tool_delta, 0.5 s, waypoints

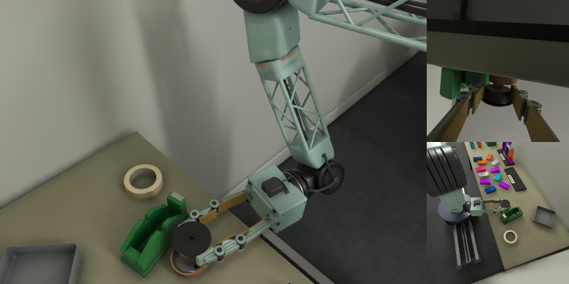R -34 685 390, -85 0 -53, 53 0 -85, 62. Camera 742, 0 71 70, 100 0 0

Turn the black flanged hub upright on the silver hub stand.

R480500500500500500496
